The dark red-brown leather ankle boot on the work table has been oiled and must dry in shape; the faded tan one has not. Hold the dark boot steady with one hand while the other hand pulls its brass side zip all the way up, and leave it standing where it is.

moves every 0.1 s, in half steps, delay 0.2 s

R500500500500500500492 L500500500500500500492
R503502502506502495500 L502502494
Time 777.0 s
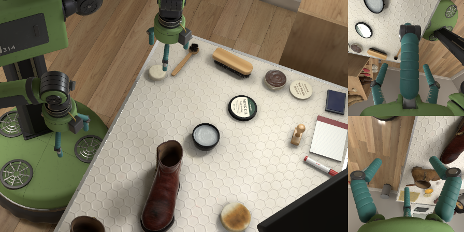C558 R445826431500600500592500540102e377786434 L512816495500600500408500460102e510771565

R509506505515504487485 L504504485500498500484
R521512509534510468500 L510506467498494499500
R533518513556516450492 L513510447496490495491
R541522516572524439500 L518516431495488494500
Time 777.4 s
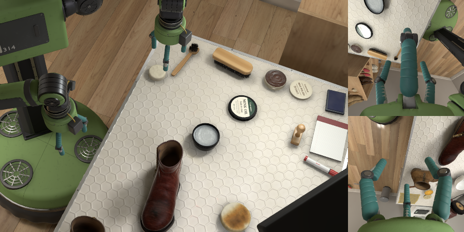C558 R446827432504600505592494538087e376787433 L513817494500600500408500460085e510770564

R543522516577530436492 L520520422495488494491
R545522514578536441500 L521522420494490495500
R547524514576540447492 L521524423494490495491
R545526514574542456500 L521524423492490497500
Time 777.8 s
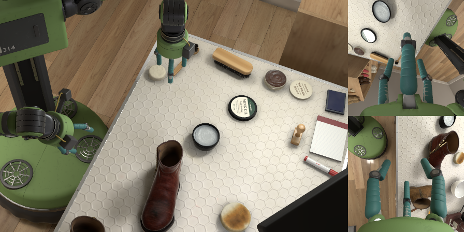C558 R453831434540583539586452514072e367802427 L516819483503600498411502454068e509766555

R543528510571544461493 L520526425491488498491
R538530507567544469500 L519528423492488501500
R536534505562546475492 L520530425490488503495
R535534504557546478500 L520530425489488504500
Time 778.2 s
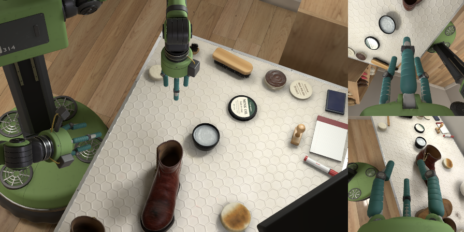C558 R461835436570547554569435468057e357823427 L519824470505600494414501448051e509763544

R535536504551546484492e466574527 L519532426488486506500
R534536501544544486500e475560526 L519532426487486507500
R534538501537542488493 L519534426485484509500e514534450
R533540500529540489500 L518536428484484511500e517542455
